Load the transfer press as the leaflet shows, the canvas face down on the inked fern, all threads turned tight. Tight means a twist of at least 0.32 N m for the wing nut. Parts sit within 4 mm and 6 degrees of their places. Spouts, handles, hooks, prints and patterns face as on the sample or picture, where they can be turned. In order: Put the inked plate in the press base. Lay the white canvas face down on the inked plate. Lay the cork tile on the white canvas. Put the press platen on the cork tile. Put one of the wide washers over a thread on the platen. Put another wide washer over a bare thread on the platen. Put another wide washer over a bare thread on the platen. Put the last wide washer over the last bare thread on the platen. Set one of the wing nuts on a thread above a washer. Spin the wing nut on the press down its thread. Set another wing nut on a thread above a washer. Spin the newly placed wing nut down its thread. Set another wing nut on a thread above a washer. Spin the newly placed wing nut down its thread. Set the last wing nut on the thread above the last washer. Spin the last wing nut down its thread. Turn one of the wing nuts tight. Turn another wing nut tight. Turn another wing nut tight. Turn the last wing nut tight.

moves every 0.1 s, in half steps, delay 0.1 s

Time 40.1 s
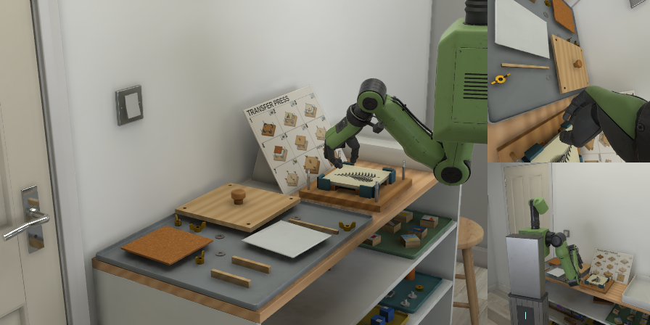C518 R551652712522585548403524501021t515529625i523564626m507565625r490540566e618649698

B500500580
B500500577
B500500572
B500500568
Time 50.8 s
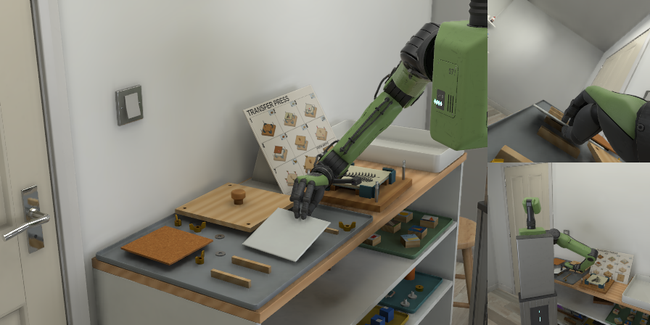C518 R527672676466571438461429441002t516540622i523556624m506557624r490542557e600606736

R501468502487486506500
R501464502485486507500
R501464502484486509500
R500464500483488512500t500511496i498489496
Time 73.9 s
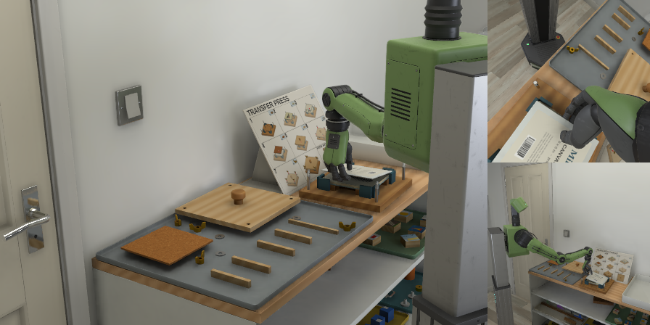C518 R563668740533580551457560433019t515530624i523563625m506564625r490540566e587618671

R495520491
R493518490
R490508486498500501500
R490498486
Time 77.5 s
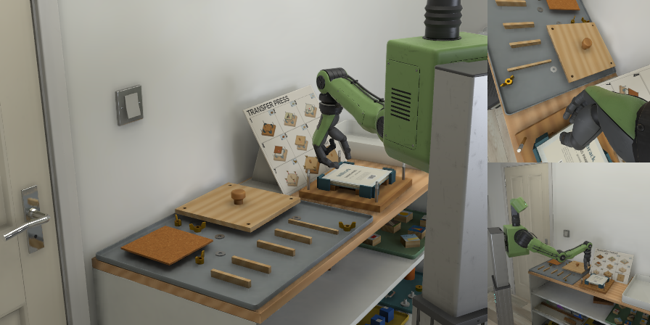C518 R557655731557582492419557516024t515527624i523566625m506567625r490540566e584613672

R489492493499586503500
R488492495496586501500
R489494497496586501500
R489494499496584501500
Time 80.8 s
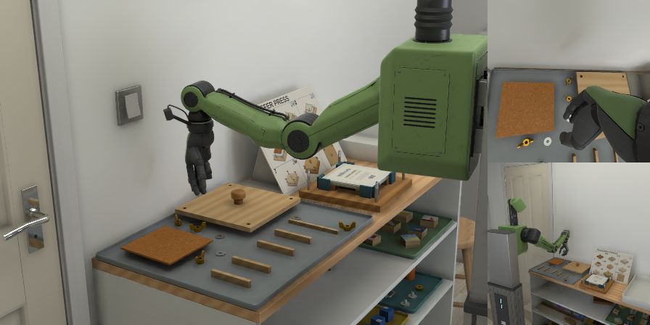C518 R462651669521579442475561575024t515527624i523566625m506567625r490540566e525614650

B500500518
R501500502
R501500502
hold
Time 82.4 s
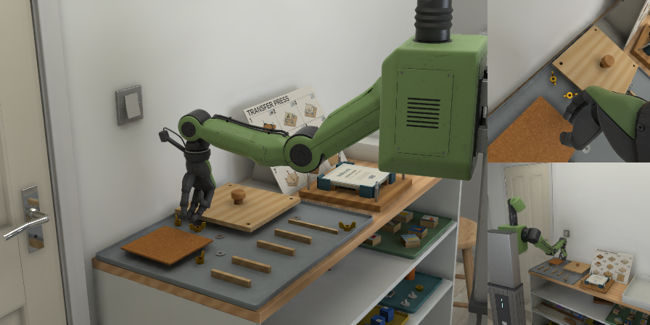C518 R455669672468581450544559568024t515527624i523566625m506567625r490540566e527621648

R498512513502516499500
hold
hold
hold
hold
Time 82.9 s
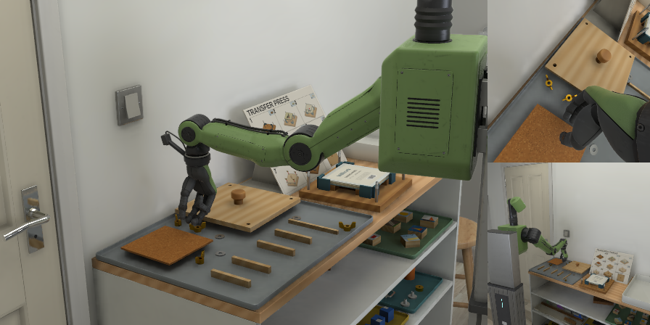C518 R455671674465581453549559565024t515527624i523566625m506567625r490540566e527620648

R500500500500500500500
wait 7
R499518498
R499534496
R501538496501500502500
R501532497
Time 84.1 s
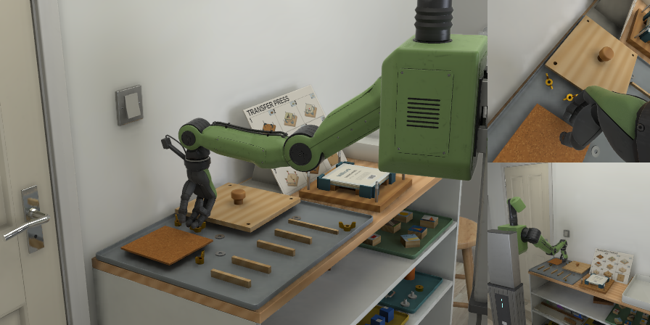C518 R455675674465581453549559565024t515527624i523566625m506567625r490540566e527621648

R501522497
R497514497
R494508495
R496506495
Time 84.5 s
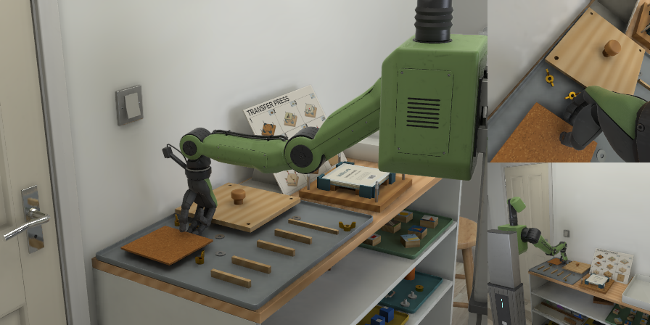C518 R454680673464581453548559565024t515527624i523566625m506567625r490540566e527621648

R494504494500500500500
R493504492
hold
R499500498500500500500
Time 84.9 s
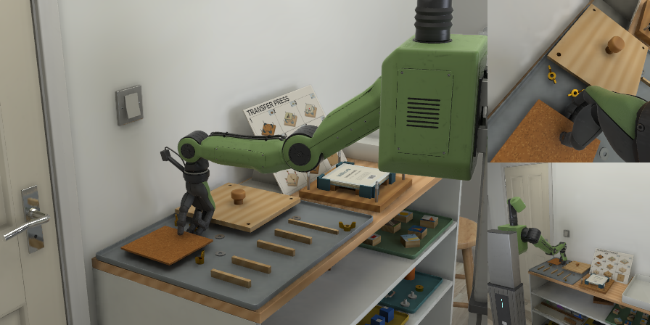C518 R453681671464580453548560564024t515527624i523566625m506567625r490540566e526620647

hold
hold
Rt500503500i500496500m500496500
R499500498
Ri500496500m500496500
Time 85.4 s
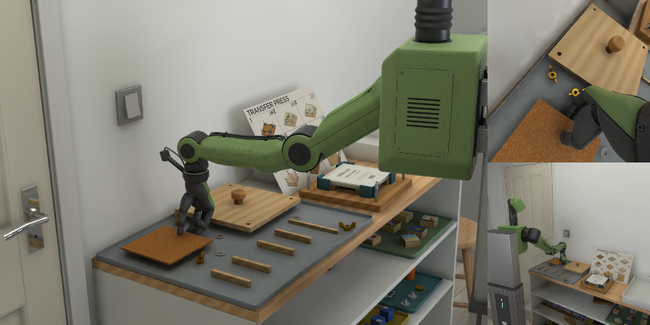C518 R453681671464580453548560564019t515529624i523564625m506564625r490540566e526620647

Rt500503500i500495500m500496500
Ri500495500m500496500
Rt500503501i500495500m500496501
Rt500498500i500501499m500496500
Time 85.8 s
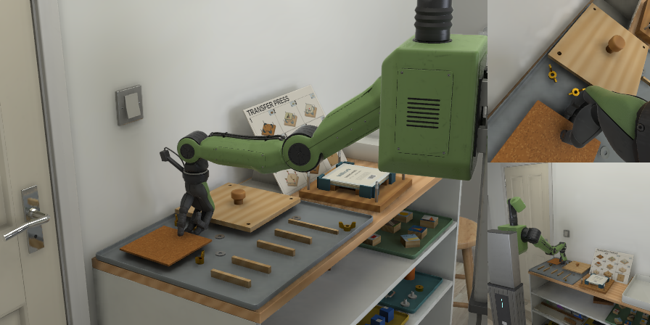C518 R453681671464580453548560564014t515530625i524559626m506559626r490540566e526620647

Ri500501500m500495500
hold
Rt501511498i499495499m500497498r500500499
Rt502520495i499491497m500495497r500500497
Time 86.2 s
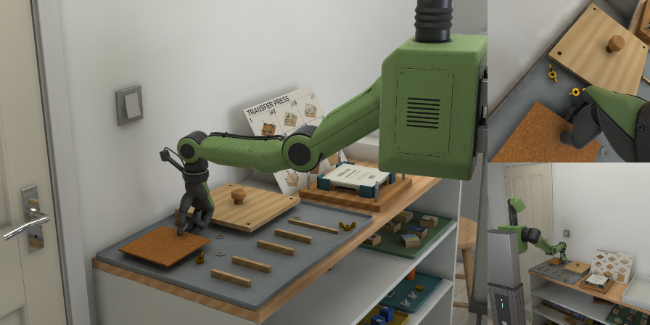C518 R453681671464580452548560564013t515530624i524559625m506556626r490540566e526620647

Rt502525492i498489496m499492495
Rt502521493m499491495r500500497
Ri498489496m499490495r500500497
R501500504499500498500
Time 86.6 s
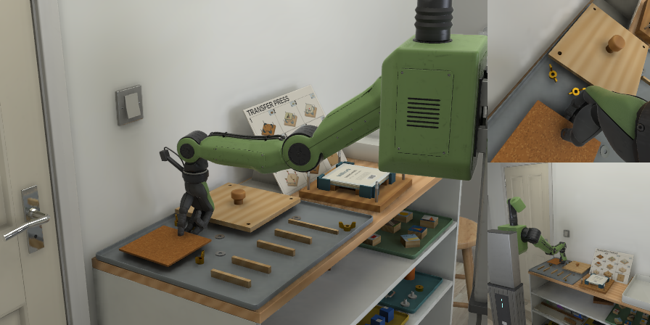C518 R453680671464580452548560564009t515534624i523558625m506557625r490540561e526620647

R501496504r500500497
R503492503
R504490505r500501497
R504486505
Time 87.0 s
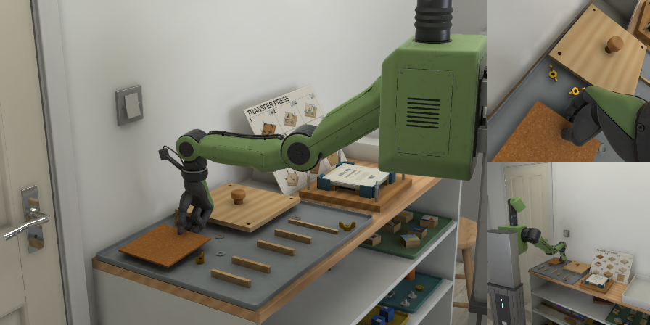C518 R453679670464580452549560564008t515534624i523557625m506556625r490541558e526620647

R502482506
R502478506499500498500t502521493r500501499
R501472504
R501464504
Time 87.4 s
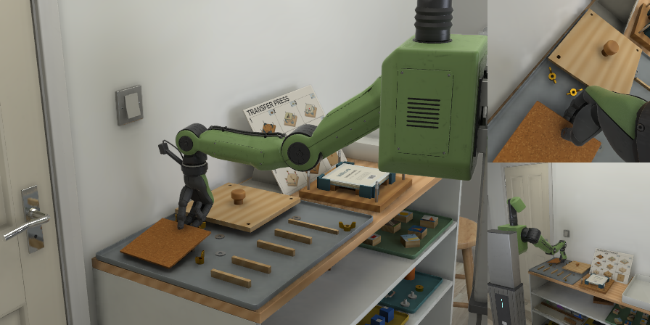C518 R453674671464580452549560564005t514535624i523555624m506555624r490542557e526619647

R501458504t503521492i499492498m499491496r500501499
R501444502
R500432500
R500428500
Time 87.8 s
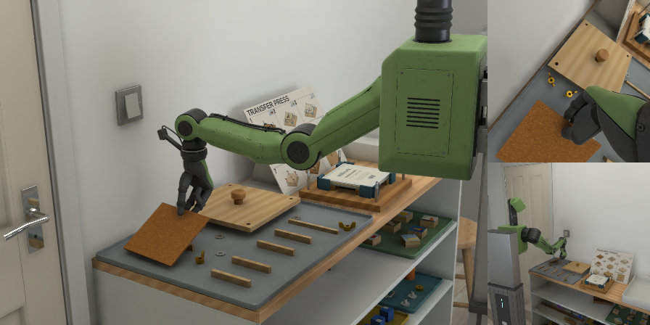C518 R453663671465580452549560564002t515536624i523553624m505553623r490543556e525618648

R500432500501498504500
R500440500504498507500t502521492m500494499
R502452499505496511500
R501462497505496511500
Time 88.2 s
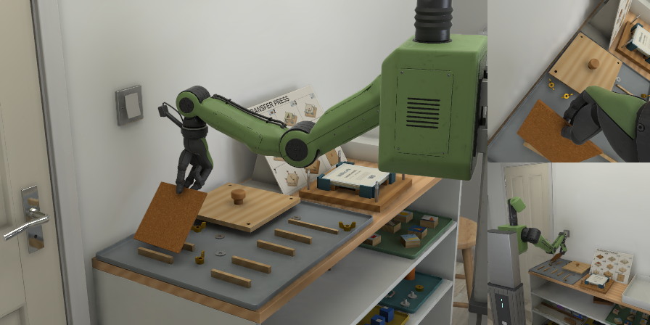C518 R453649672461580454544560567000t515536624i523552624m505551623r490543556e525618648

R501472496505498509500t501522491i499493497
R501480496502498508500
hold
R499498498
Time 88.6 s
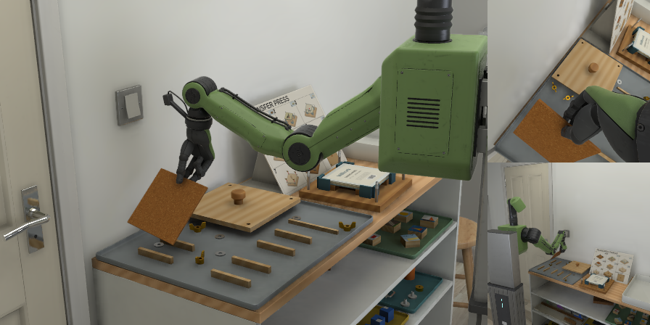C518 R453646671458579455541561568000t515536624i524552624m505551624r490543556e527620647

hold
hold
hold
R494492495500492500500
R487486491500484500500
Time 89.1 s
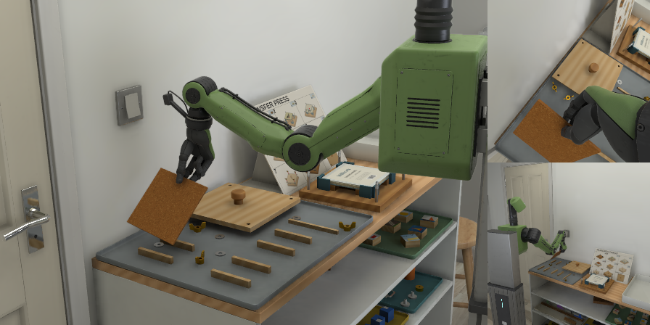C518 R453646671458579455540561568000t515536624i524552624m505551624r490543556e526619647

R483482486499476498500
R482484483499470496500t500523491i498494498m500496499
R480482477499462496500
R481484472499458496500
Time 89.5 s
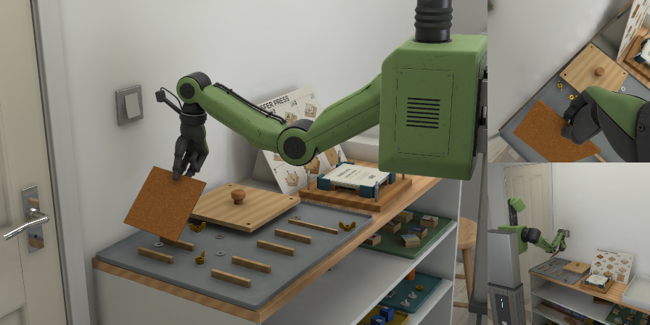C518 R450642668469579447528561575000t515536624i523552624m505551624r490543556e522614647

R482482470498454494500
R484482469495450491500
R487480466495446491500
R492482467495446491500
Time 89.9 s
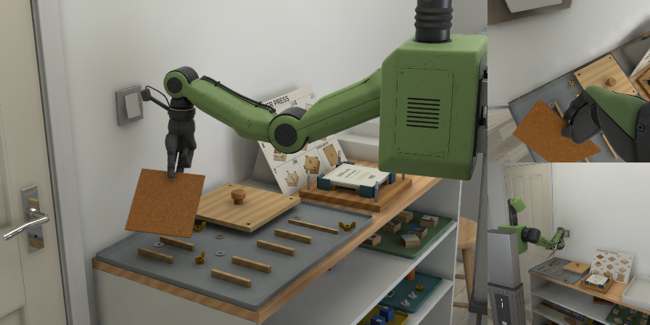C518 R448639662494579439504562579000t515537624i523552624m505551624r490543556e516605646

R496482468495448491500
R500482466493450490500
R505482467493454490500
R506484471493460492500
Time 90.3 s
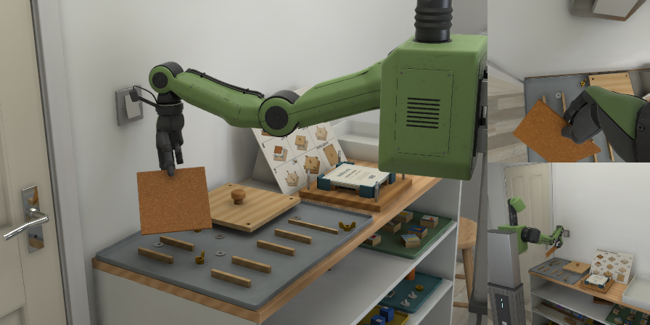C518 R448635655523575438479566572000t515537624i523552624m505551624r490543556e511595644

R507488475494466494500
R506488477494472494500
R505490482496478495500
R504492484497486497500
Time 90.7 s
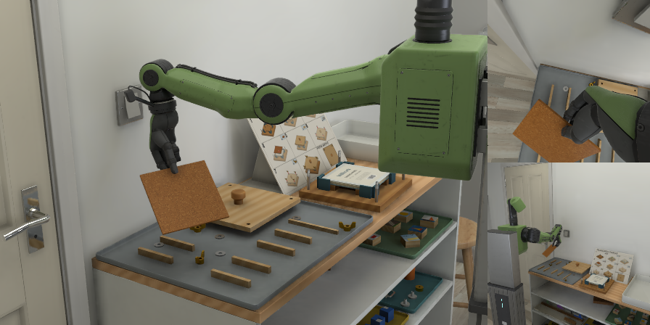C518 R450632650541571443466570563000t515537624i523552624m505551624r490543556e509589642

R503496489497492497500t499522491i499493497
R501498496
R500500500500500500500
hold
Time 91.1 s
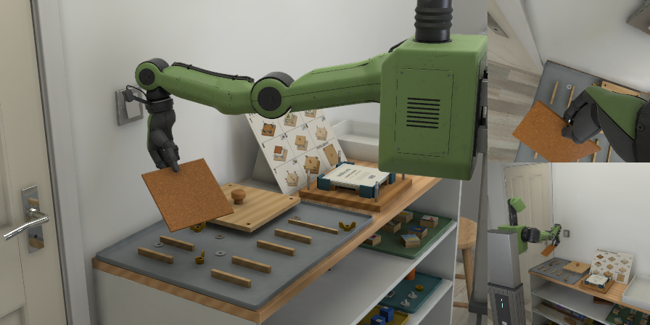C518 R450631648545570444464571560000t514536624i524552624m505552624r490543556e509587642

hold
hold
B500500497
B500500492
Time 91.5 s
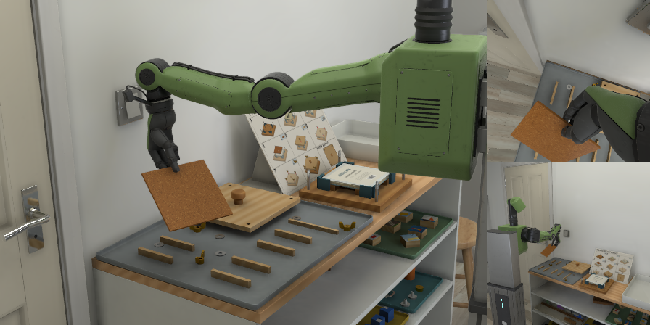C518 R450631648545570444464571560000t514536624i524552624m505552624r490543556e509587642

B500500485
B500500478
R503498501 B500500472
B500500466
